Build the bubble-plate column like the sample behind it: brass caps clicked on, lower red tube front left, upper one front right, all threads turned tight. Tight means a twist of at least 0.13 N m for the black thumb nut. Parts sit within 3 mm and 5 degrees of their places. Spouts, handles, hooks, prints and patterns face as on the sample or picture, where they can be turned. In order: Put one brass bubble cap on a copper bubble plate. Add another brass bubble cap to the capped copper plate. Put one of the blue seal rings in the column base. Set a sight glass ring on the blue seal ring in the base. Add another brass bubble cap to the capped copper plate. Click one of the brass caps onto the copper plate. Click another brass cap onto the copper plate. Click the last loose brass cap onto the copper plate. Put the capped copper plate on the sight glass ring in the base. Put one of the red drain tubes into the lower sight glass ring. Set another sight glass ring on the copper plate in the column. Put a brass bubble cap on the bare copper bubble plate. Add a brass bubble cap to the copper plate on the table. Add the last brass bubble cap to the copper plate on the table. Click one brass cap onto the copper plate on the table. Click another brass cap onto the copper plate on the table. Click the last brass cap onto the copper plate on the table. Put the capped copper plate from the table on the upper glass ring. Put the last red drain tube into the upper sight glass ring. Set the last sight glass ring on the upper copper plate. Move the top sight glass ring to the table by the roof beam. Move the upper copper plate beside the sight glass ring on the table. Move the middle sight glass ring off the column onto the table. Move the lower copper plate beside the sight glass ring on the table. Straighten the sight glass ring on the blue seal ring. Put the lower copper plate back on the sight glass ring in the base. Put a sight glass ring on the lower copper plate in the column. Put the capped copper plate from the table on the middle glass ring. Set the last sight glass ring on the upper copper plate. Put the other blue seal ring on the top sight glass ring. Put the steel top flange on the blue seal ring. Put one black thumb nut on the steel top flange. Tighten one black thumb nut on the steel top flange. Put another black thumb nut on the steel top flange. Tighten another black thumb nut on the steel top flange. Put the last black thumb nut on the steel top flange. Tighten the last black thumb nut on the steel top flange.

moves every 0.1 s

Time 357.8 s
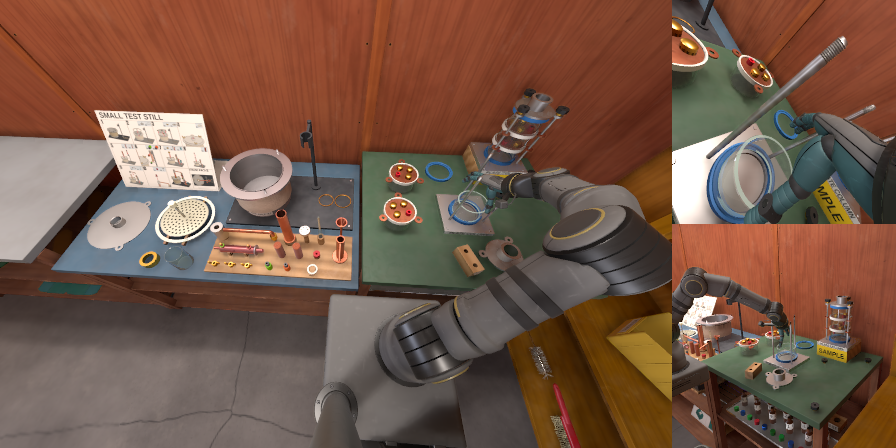C558 R613640366500600509473491596081t513477596i518602596m503602598e582562280

R502514500500500497500
R502519500500500497500
R501518500500500498500
R500516500
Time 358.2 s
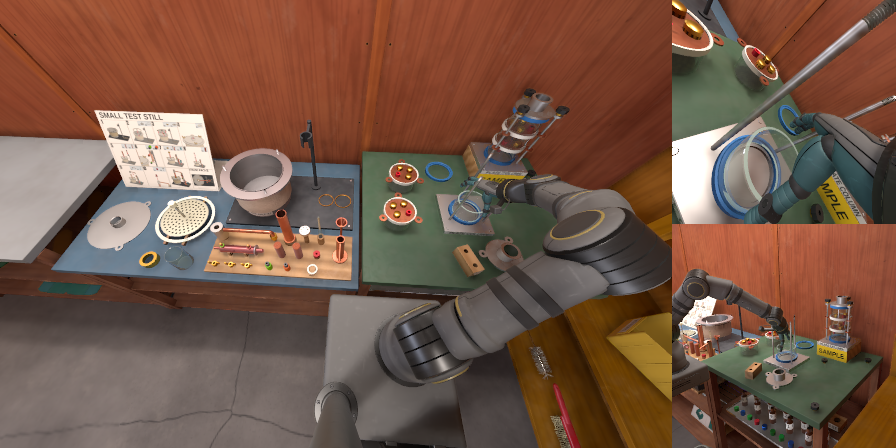C558 R613647365503600509472492596081t513477596i518602596m503602598e583564280

R500513500
R500508500
R500504500
hold
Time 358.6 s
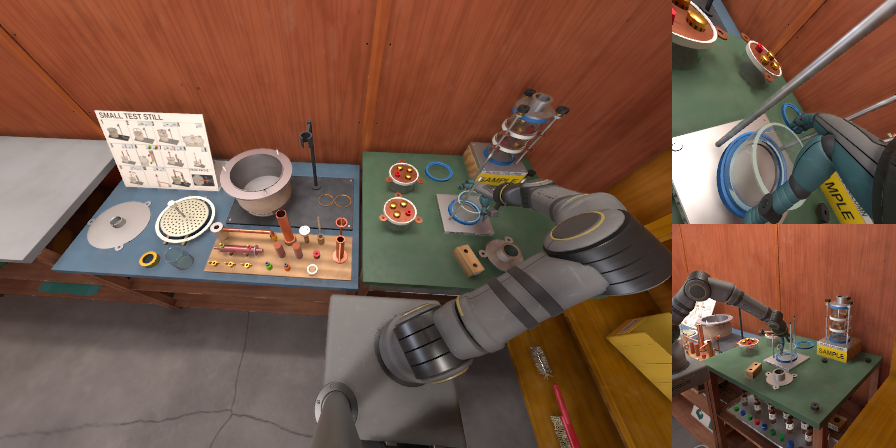C558 R613649365503600509472492596081t513477596i518602596m503602598e585565280

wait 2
Rt500504503i500495503m500495503
Rt500505503
Ri500495503m500495503
Ri500496503m500495503
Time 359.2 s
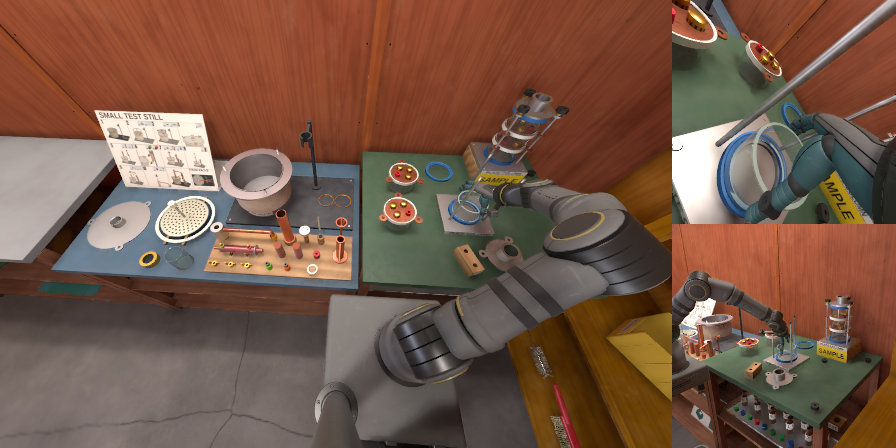C558 R613649365503600509472492596081t513480598i518598599m503598600e585565280

Rt500498499m500496503
Rt500496498i500496503m500496503
Ri500494503m500495502
Ri500494503m500494502
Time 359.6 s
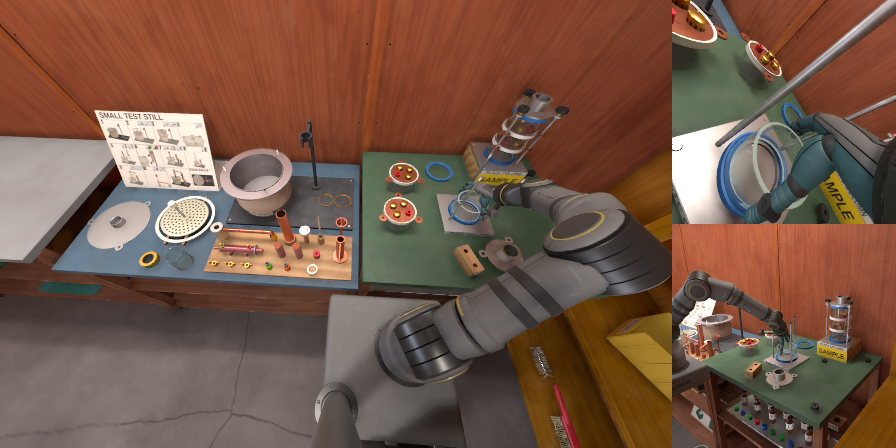C558 R613649365503600509472492596081t513478597i518594602m504593604e585565280

Rt500499499i500498501
Rm500496501
Rt500503502i500497501m500501500
Rt500507503i500495502m500499500
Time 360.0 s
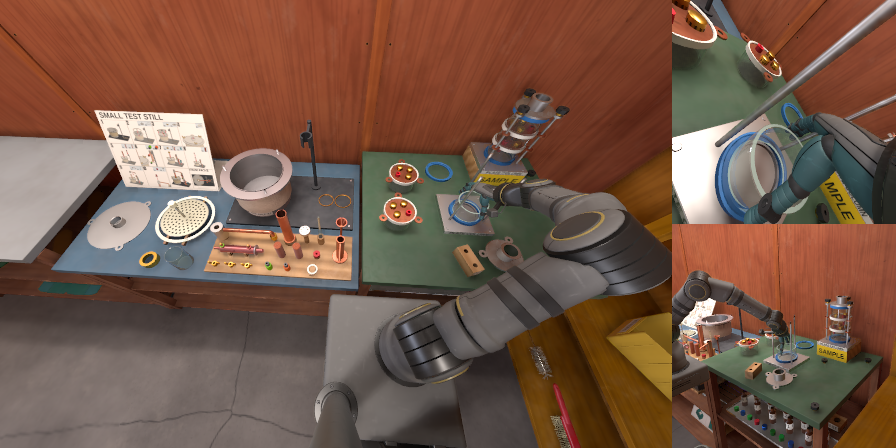C558 R613649365503600509472492596081t513478597i518592603m504589605e585565280

Rt500510504i500492502m500498500
Rt500509503i500492502
Rt499507503i499489503m500495501
Rt499507503m500494502
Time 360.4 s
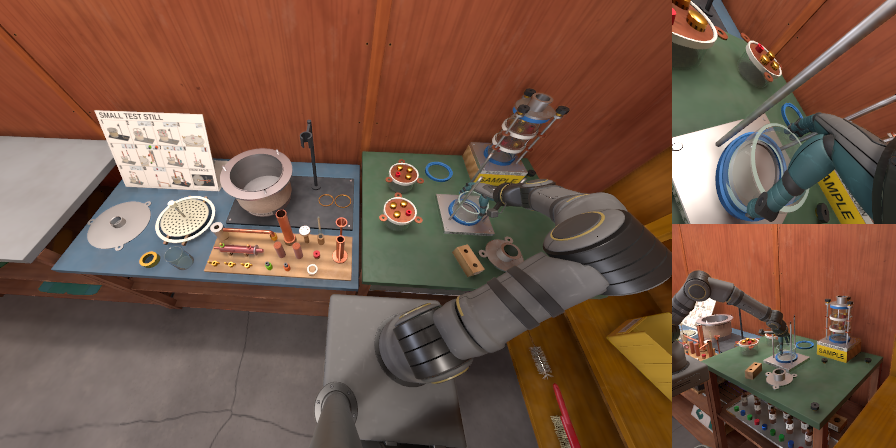C558 R613649365503600509472492596081t513484600i518589604m504589605e585565280

hold
Rm500495501
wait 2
R500501502t499505501
R501501503
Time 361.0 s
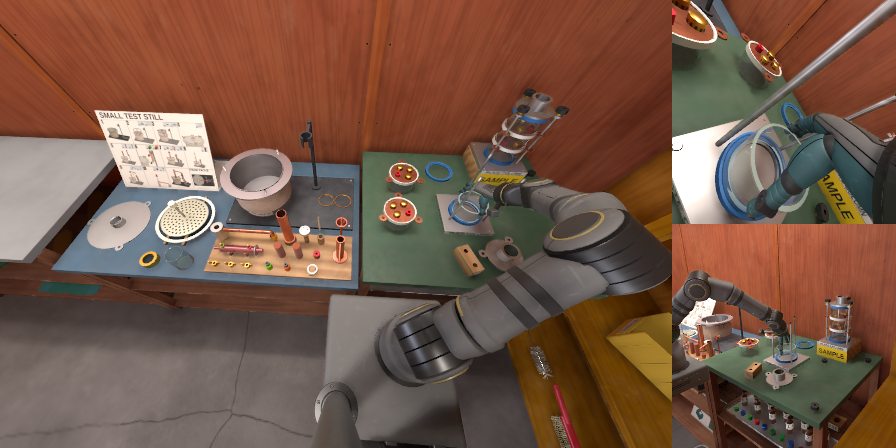C558 R613649366504600509472492596081t513484600i518590604m503589606e584565281

hold
R501501503
hold
hold
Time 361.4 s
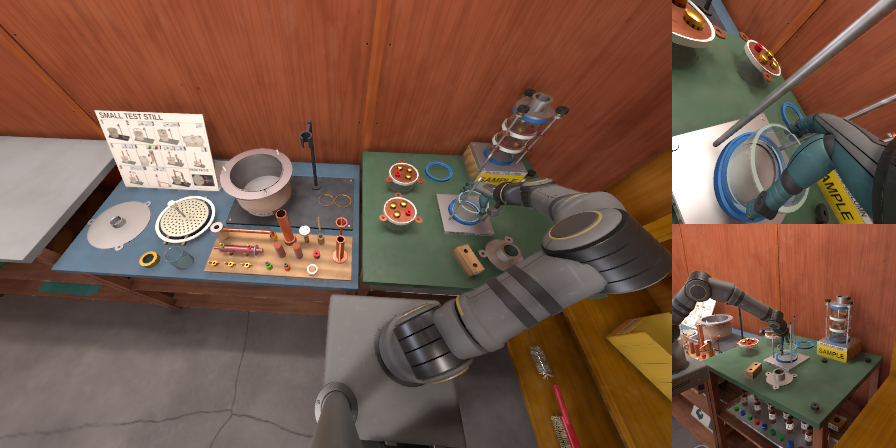C558 R614649366504600509472492596081t513484600i518589604m503588605e585566281

hold
hold
Rt498505502i500489504
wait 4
R500499501
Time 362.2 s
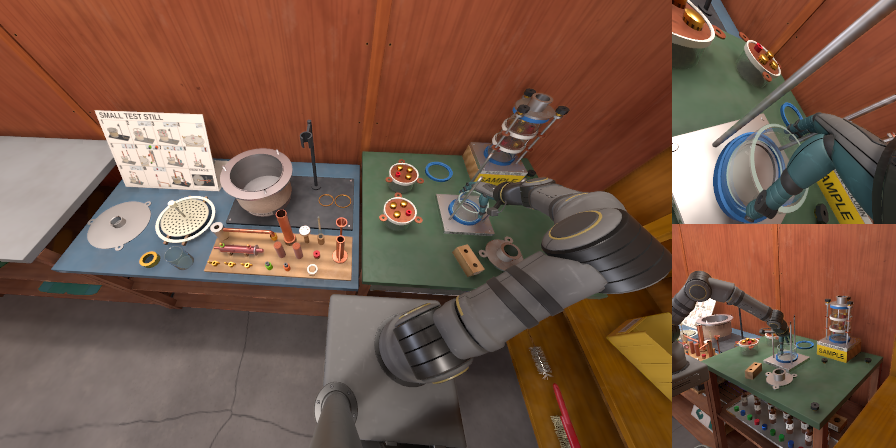C558 R614649366504600509472492596081t513483600i518590604m503588606e585566281

R500498501
R500497501
R499497500
hold
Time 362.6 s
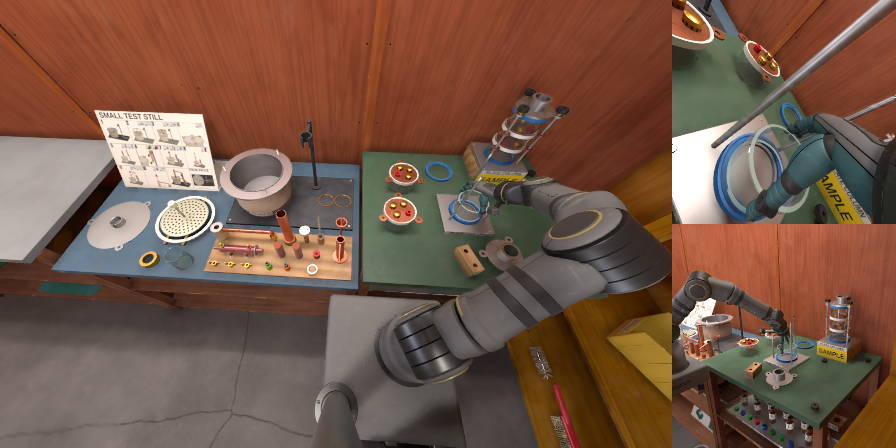C558 R613648366503600509472492596081t513483600i518590604m503588606e584565281

hold
hold
hold
Rt499505501i499487503m501495501
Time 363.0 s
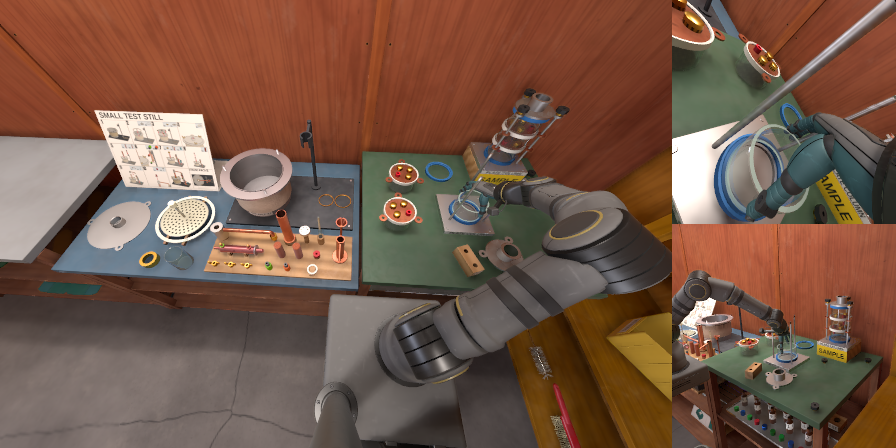C558 R613648366503600509472492596081t513483600i518590604m503588606e584565281

hold
Ri498489503
hold
hold
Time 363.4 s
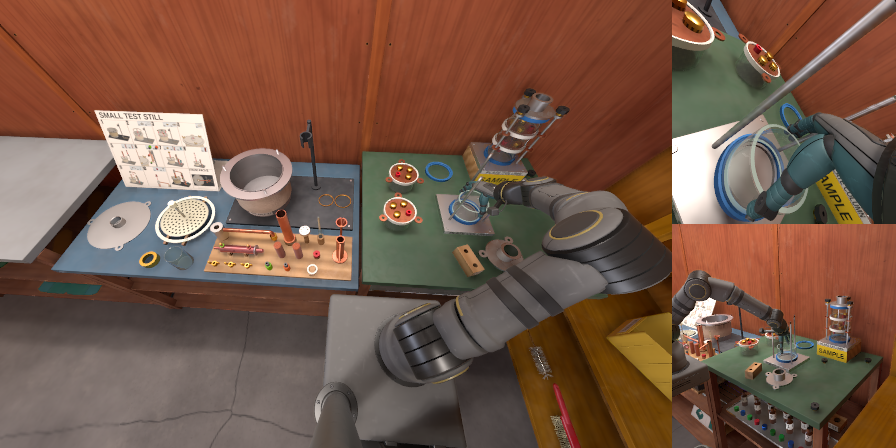C558 R613648366503600509472492596081t513483600i518589604m504588606e584565281

R500499500500500501500i499488503
R500499500499500503500
hold
hold
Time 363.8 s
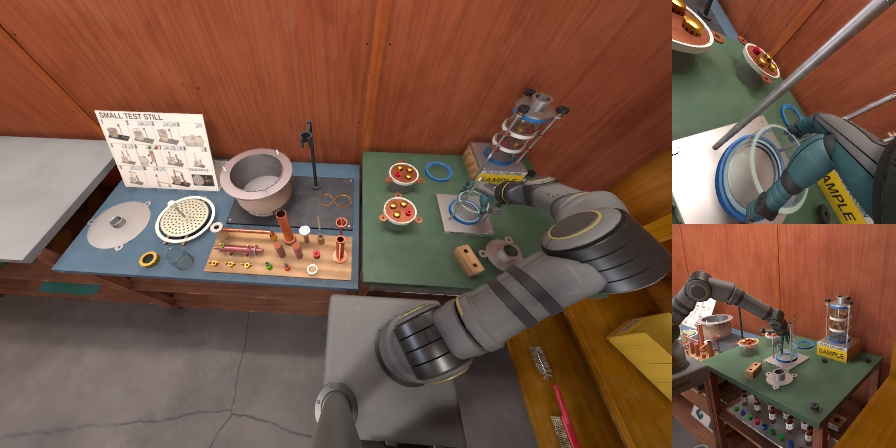C558 R613648366501600508472492596081t513483600i518589604m504588606e585566281

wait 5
R499500501501500500500
R499500501501500499500
R499501501
hold
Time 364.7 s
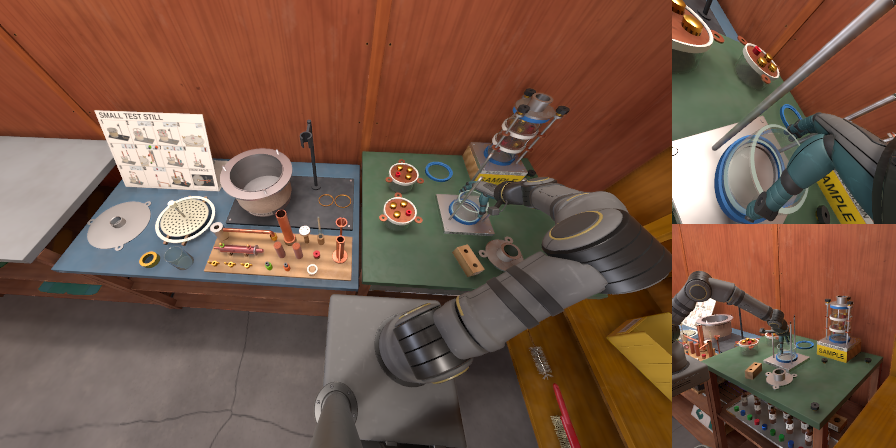C558 R613648366501600509472492596081t513483600i518589604m504588606e585566281

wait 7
R500500500
hold
hold
Rt499503501i500494502m500498500
Rt501500500i500499500m500499500
Rt500499500i500501500m500501500
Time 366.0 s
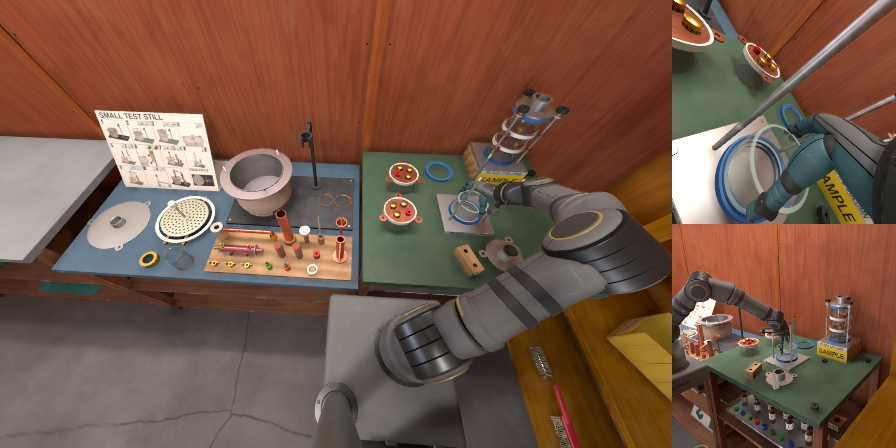C558 R613649366502600509472492596081t513482599i518590604m504588606e585566281

Rt499498499i500501499m500502499
Rt499498499i500502499m500503499
Rt499498498i500502498m500503498
Rt502493494i500511493m500512492
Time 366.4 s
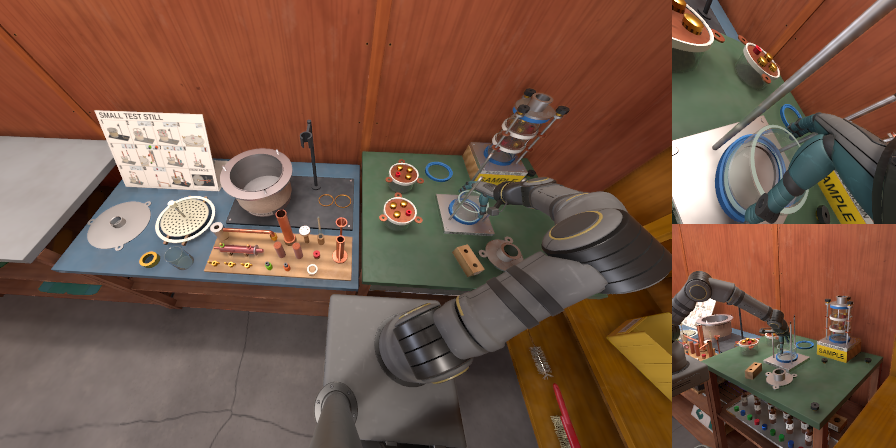C558 R613649366502600509472492596081t513479598i518591603m504591605e585566281

Rt499492493i500511493m500512492
Rt500495495
Rt499500500i500504497m500505497
Rt500503503
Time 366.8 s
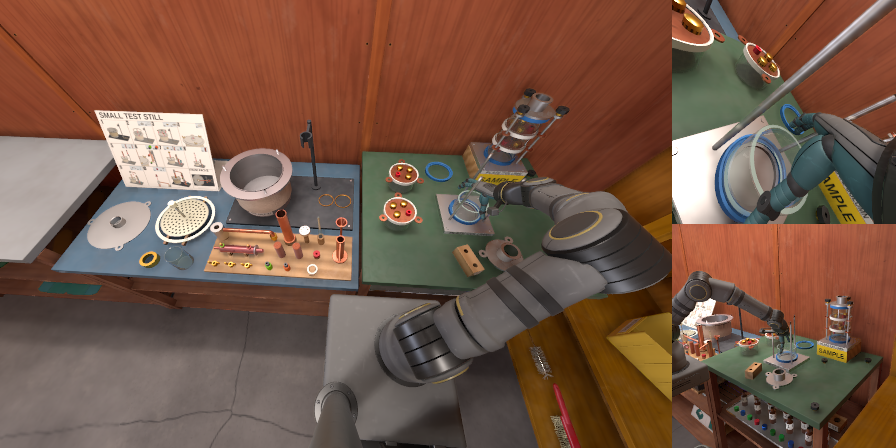C558 R613649366502600509472492596081t513472592i518602596m504602597e585566281

hold
R500497500t500502501
R500492500
R500487500
R500483500
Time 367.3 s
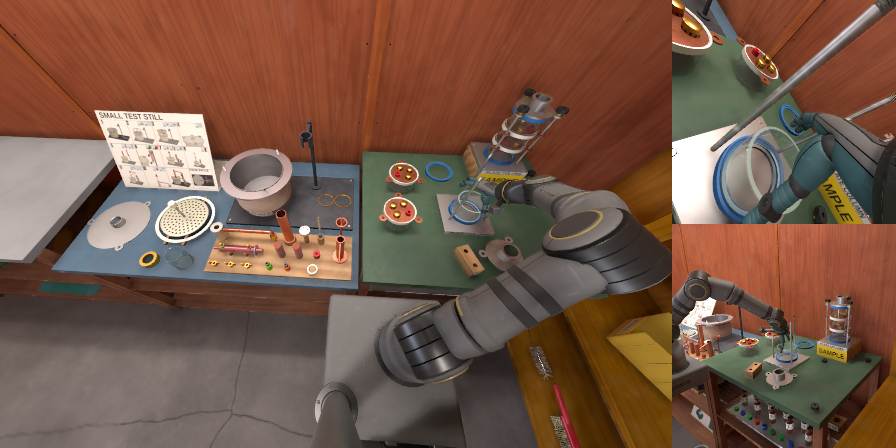C558 R613647366502600509472492596081t513475595i518603595m504603597e584565281

R500484500
R500486500
R500491500
hold
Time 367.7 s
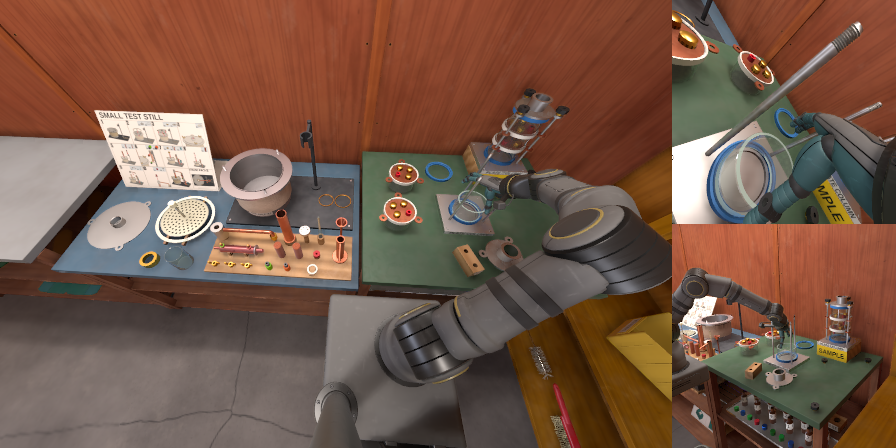C558 R613642366502600509472492596081t513475595i518603595m504603597e582563280

hold
hold
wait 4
R499491500t500504503i500496503m500495504
R498480501500498500500t500510506i500490506m500489507
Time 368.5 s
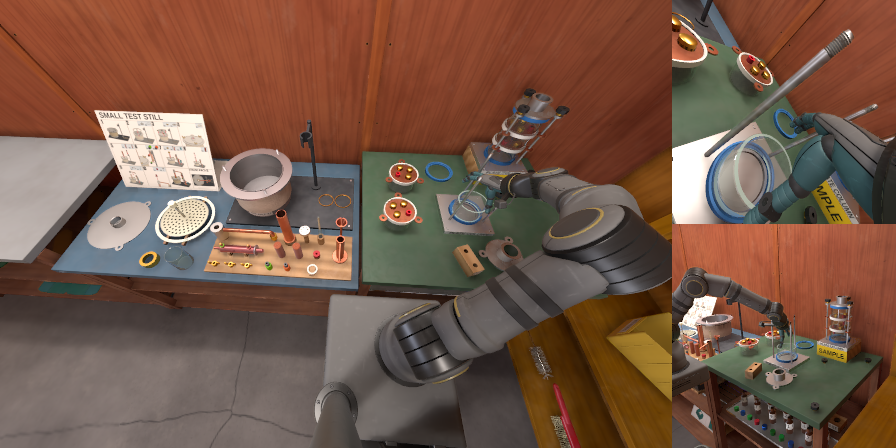C558 R613640366502600509472492596081t513477596i518601597m504601599e582562280

R491466506500494499500t500511506i500490507m500488507
R482459513500489498500t500509505i500490506m500487505
R470458523500486497500i500491505m500495503
R462462531500484497500t500503502i500495502m500496501
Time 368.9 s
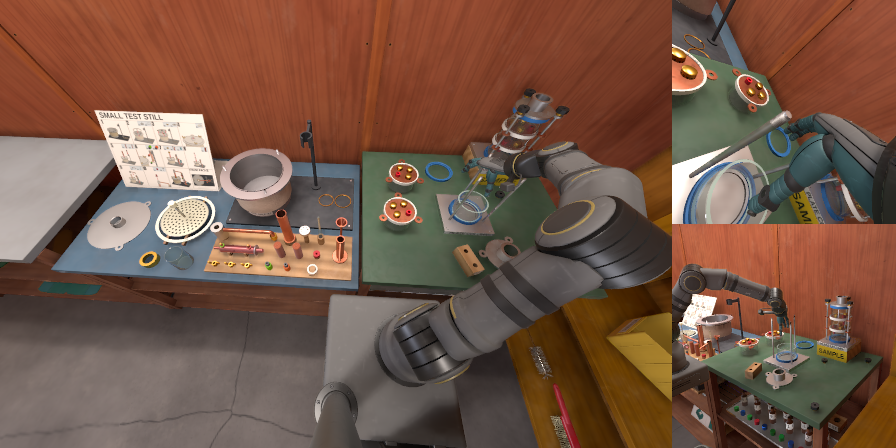C558 R606626371503599510460493591081t513487602i518589604m504589605e577559281

R456472538500486497500t500504502i500496502m500497501
R453483542500490496500t500504502m500497500
R451496544500495496500t500501500m500499500
R451506544500498496500t500506502i500496501m500498500
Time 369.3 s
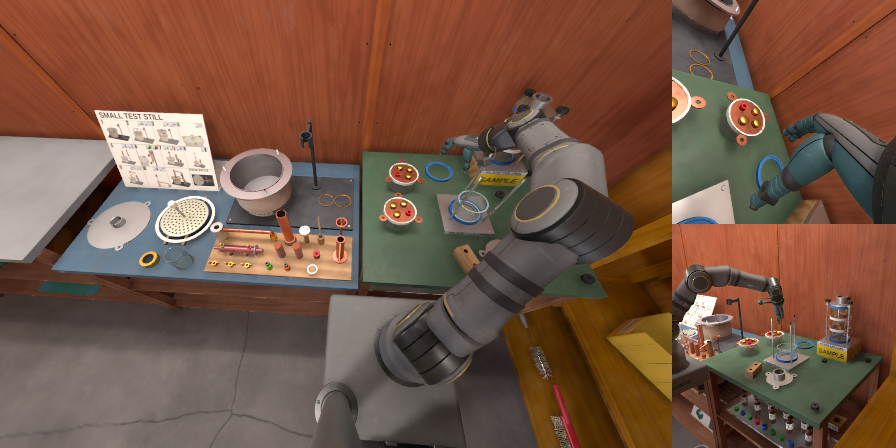C558 R590621386507599510449495586081t513491604i518586605m504586605e573560289

R451516541500501496500t500502501i499500500m499500500
R452524538501502496500i500501500m499500500
R454531532501503496500m500501500
R458535527501503497500
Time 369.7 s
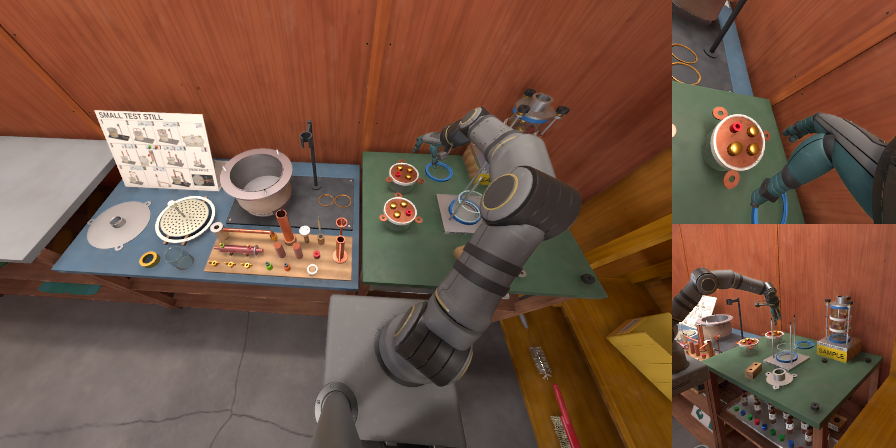C558 R575628398511599510451497587080t513493604i518586605m503586605e567564298

R465535519501503497500
R473532513
R483525507500500498500
R491518503
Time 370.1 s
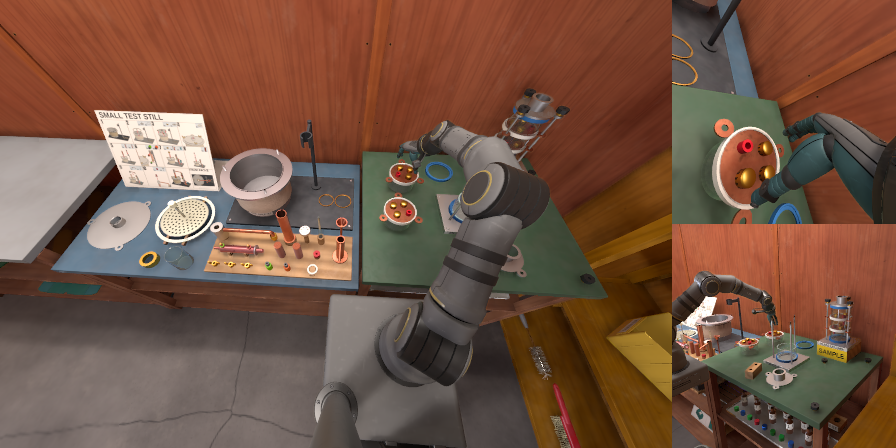C558 R565639404514599510453498588081t513493604i518586605m503586605e563567304

R496510501
hold
hold
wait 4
R501504499
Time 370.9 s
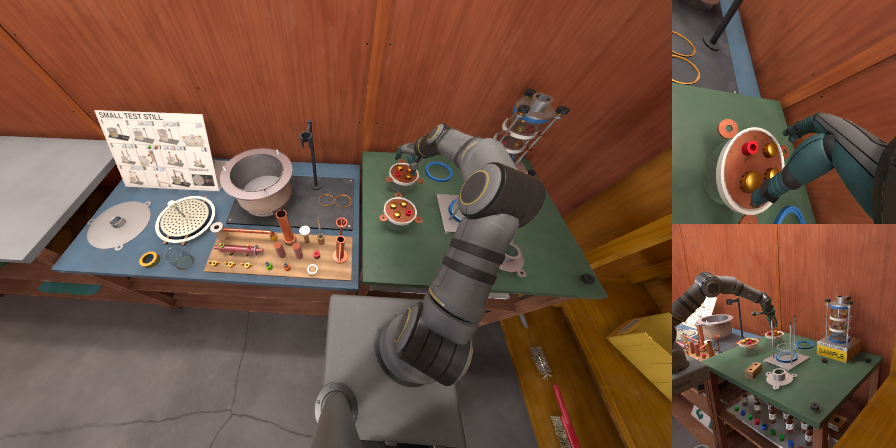C558 R563642404515598509452499588081t513493604i518586605m503586605e563568305

R501509499
R501513499
R501513500
R501511500501501500500
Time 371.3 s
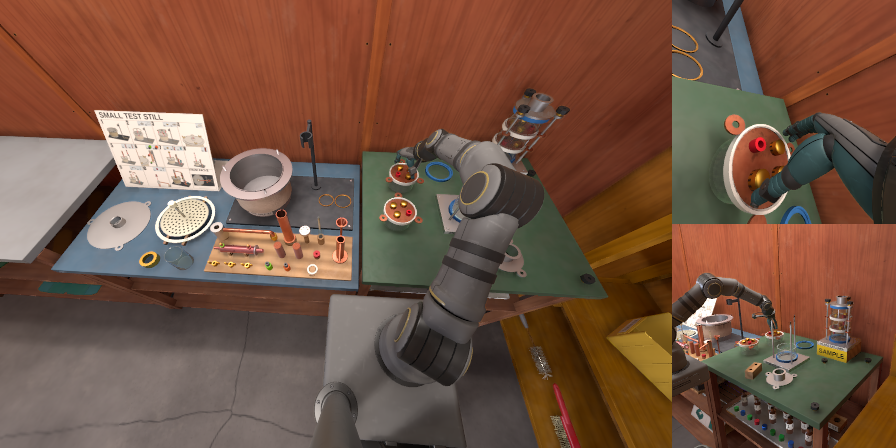C558 R564646404515598509452499588081t513493604i518586605m503586605e564569306

R501509500
hold
hold
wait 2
R500501500t500505500i500496500m500495500
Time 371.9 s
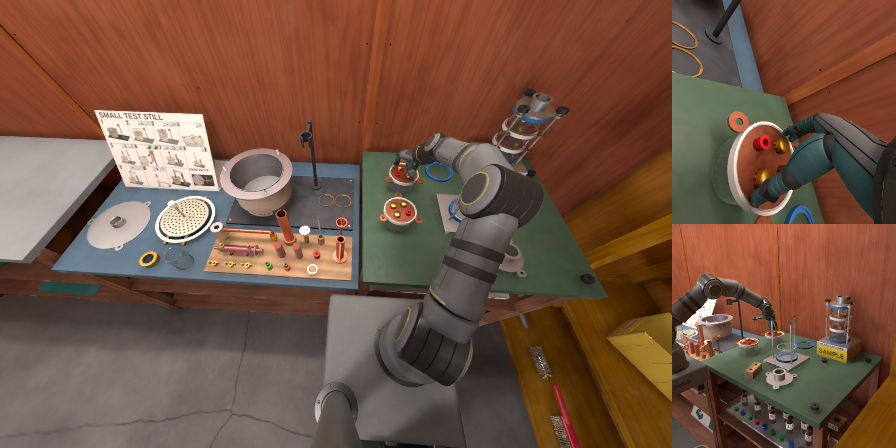C558 R564648404515598510453498588081t513493604i518586605m503586605e564570306

R500503500i500496500
Rt500505500i500497500m500495500
R500502500t500499500i500504499m500495500
Ri500506498m500495500
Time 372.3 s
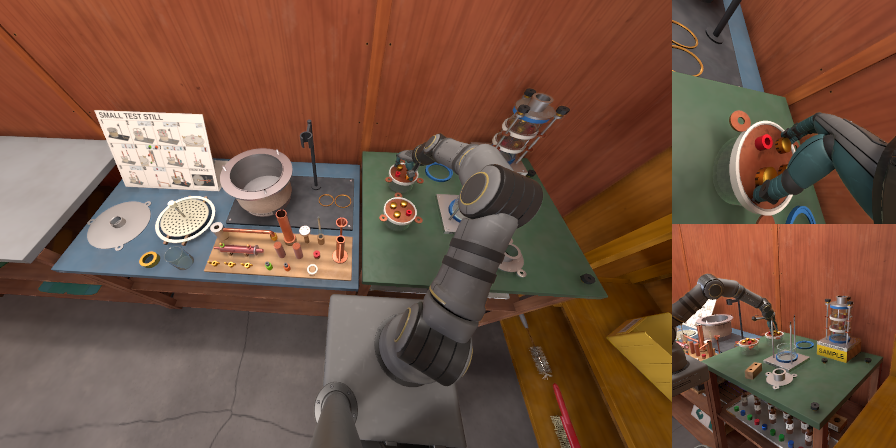C558 R564649404515598510453498588072t513496604i518581607m504581605e565570306

Rm500495500
Rt500506501i500502500m500499500
Rt500513501i500498500m500498500
Rt500519501i500493501m500496500
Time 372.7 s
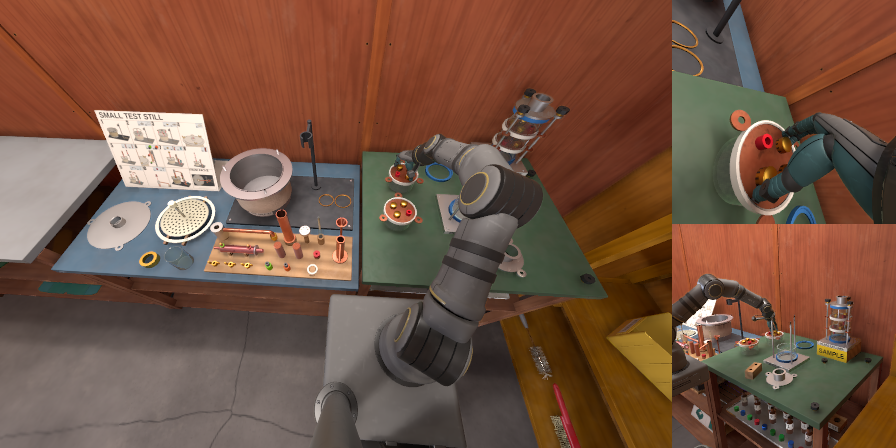C558 R564649404515598510453498588071t513498605i518583606m503580605e565570306

Rt500517501i500492502m500494500
Rt500515501i499492502m500490500
Rt500515500
hold
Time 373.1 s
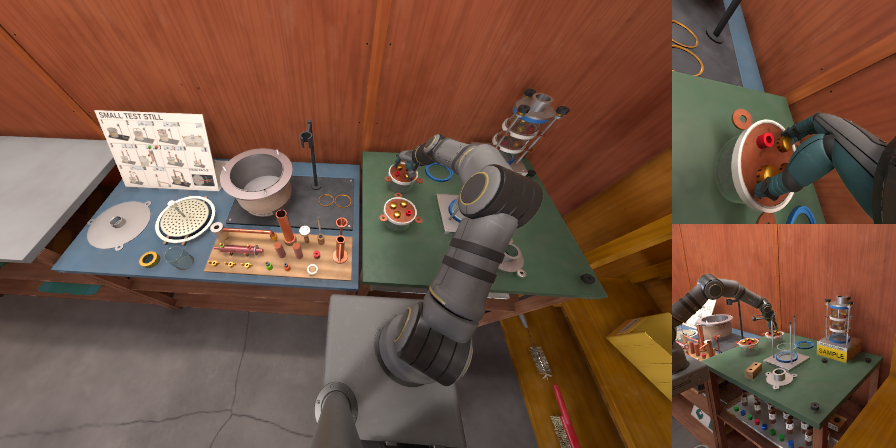C558 R564649404515598510453498588068t513500605i518581607m503580605e565570306

hold
R501498500m501491499
R501495500
R501490500i499494501
R500485500m502492500
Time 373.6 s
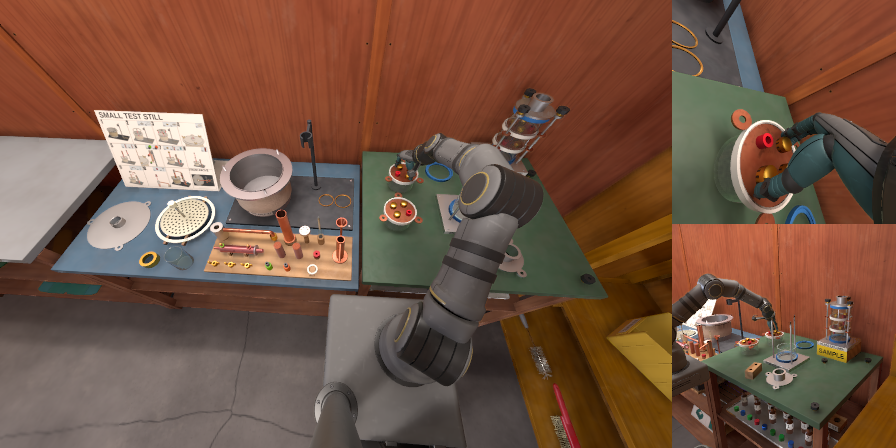C557 R562647404514598510453498588068t513499605i518581607m502579605e564569306

R500481499t499517501
R500480499
R500481500
R500485500t499517500
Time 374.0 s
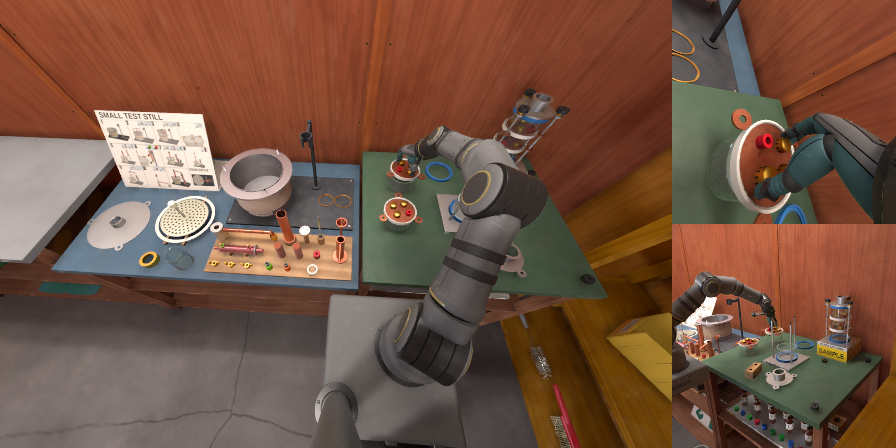C557 R562641403515598510453498588068t513499605i518580607m503580606e562566304

R500490500
hold
hold
hold
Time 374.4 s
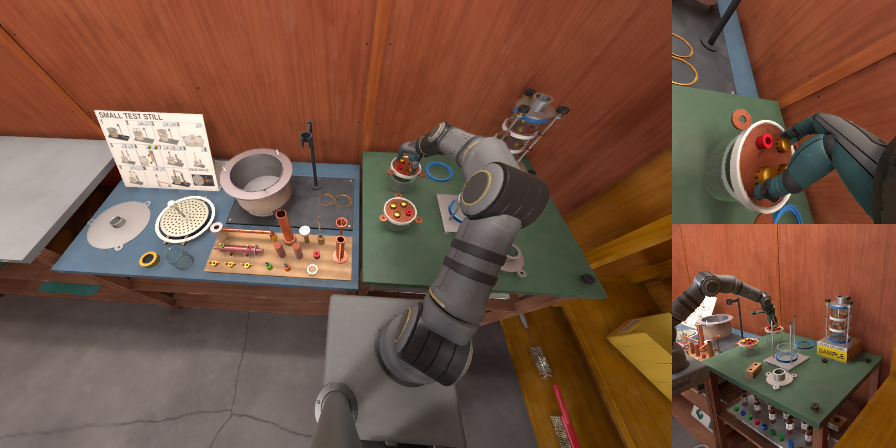C557 R562639403515598510453498588068t513499605i518580607m503580606e562566304

R500498500
hold
hold
hold
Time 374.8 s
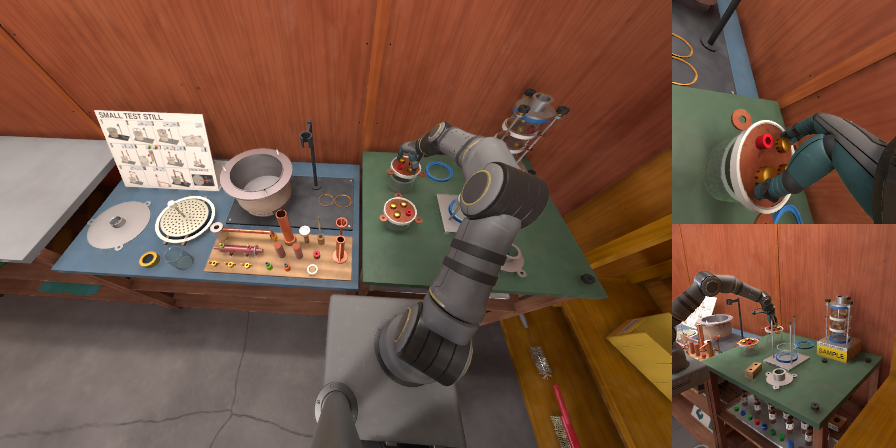C557 R562639404515598510453498588068t513499605i518580607m503580606e562566304

hold
hold
R500488499
R501477498
R505460495500502500500
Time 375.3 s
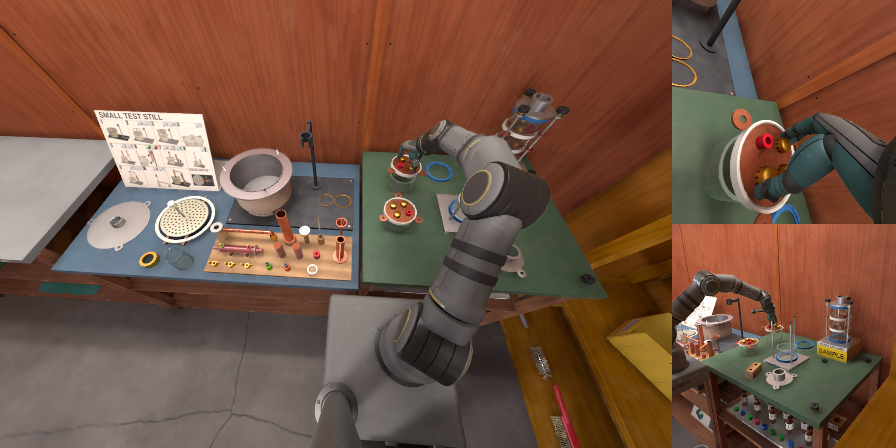C557 R562636403515598510453498588068t513499605i518580607m503580606e562565303

R511451489500504500500
R522446481500505499500
R531448473500505499500m501491499
R540453467500504499500
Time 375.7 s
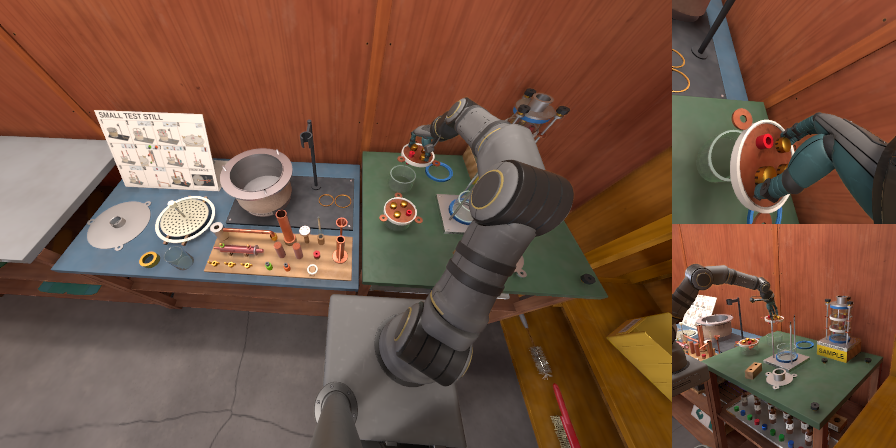C557 R567621399516598509457498590068t513499605i518580607m503580606e560557296

R544458464500502499500t500517500
R547463463500500499500
R549467463500498499500t500518501i498496501
R551470463500497499500
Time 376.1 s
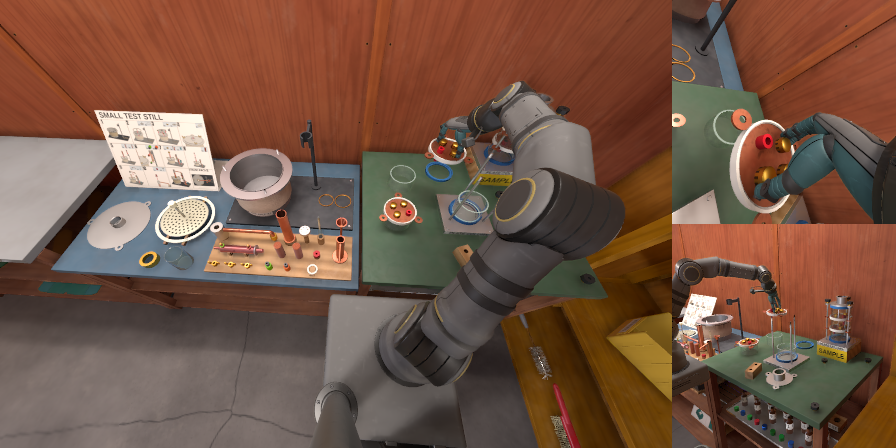C558 R586607385517598510459498591068t513499604i518580607m503580606e562553286

R552473462500496499500
R552478463500496499500t500517501i498494501
R550485464500497499500t500516500
R544496469
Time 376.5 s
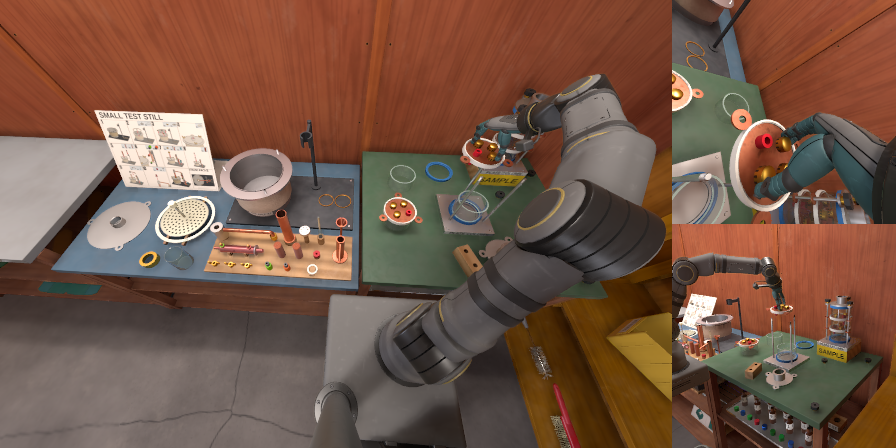C558 R602599374517598511455498589068t513500605i518581607m503580605e566553280

R535506475
R521513484500500499500i499494501
R510514492
R503509497
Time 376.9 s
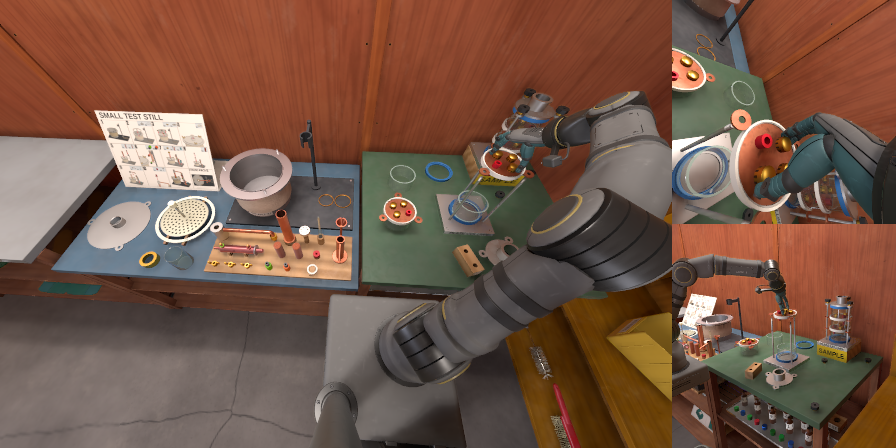C558 R613602365518598511454498589068t513500605i518581607m503580605e569553278

hold
hold
hold
hold
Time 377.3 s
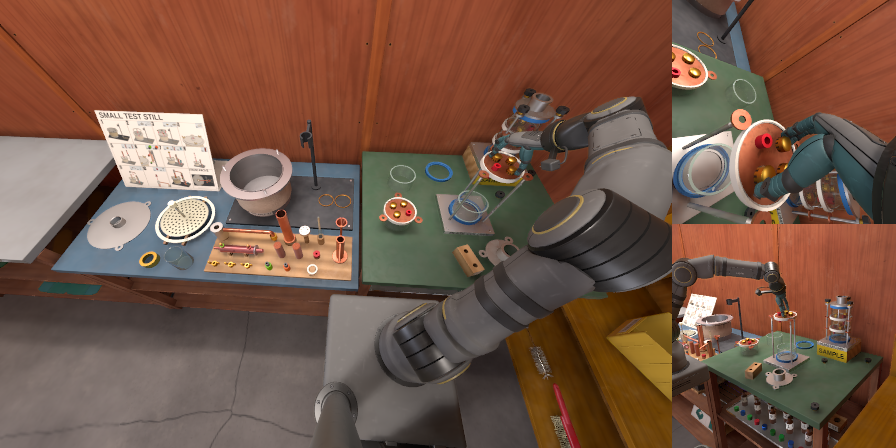C558 R614604365518598511454499589068t513500605i518581607m503580605e569553278

Rt499516501
hold
hold
Rt500515500i500494501m500494500
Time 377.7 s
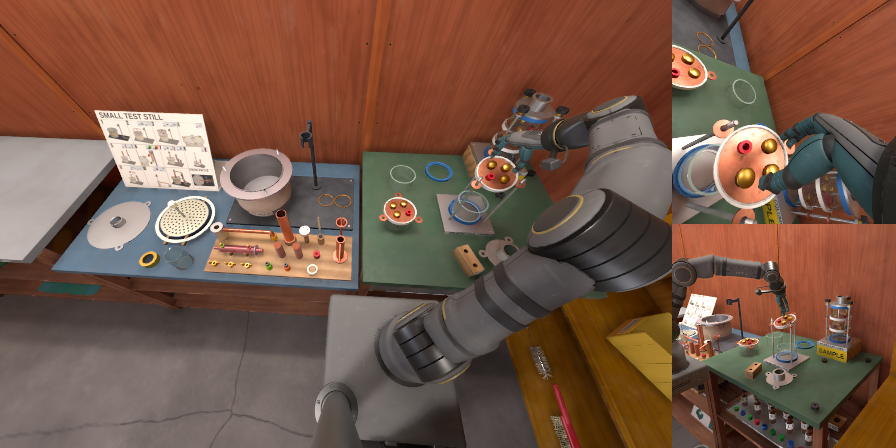C558 R614603365519598511454499589056t512508606i517578607m504575605e569553278

Rt501509498i500494499m499497500
Rt500491499i501509498
Rt500494499i500507497m500495500
R500500500499500500500t500500499i500505498m500495500
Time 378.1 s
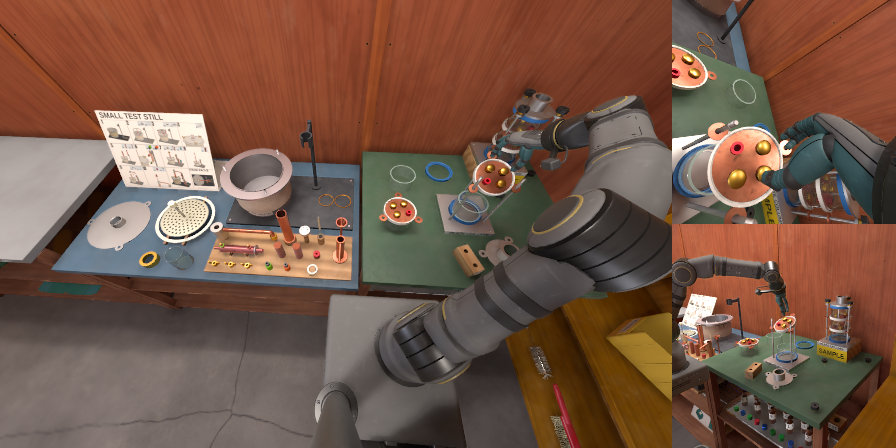C558 R614603365519598511454499589051t513511605i518579606m503570605e569553278

R500502501497500499500t500504500m500495500
R500504502494500499500t500504500i500496500m500495500
R500506502494500499500t500504500i500495500m500495500
R500506502i500495500m500495500
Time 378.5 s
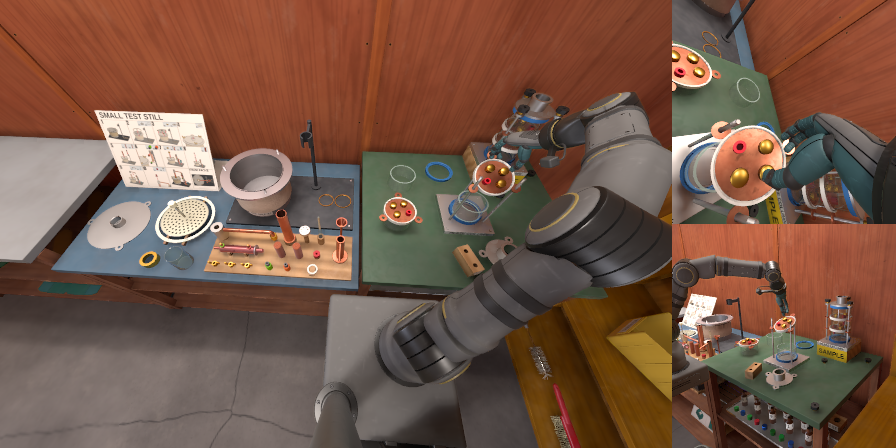C558 R614605365519598506454504589041t513516604i517576605m503563605e570554280

R500506501t500503500i500496500m500495500
R500506500499500500500t500503500i500495500m500495500
R500506500t500503500i500495500m500495500
R500505500t500503500i500495500m500495500
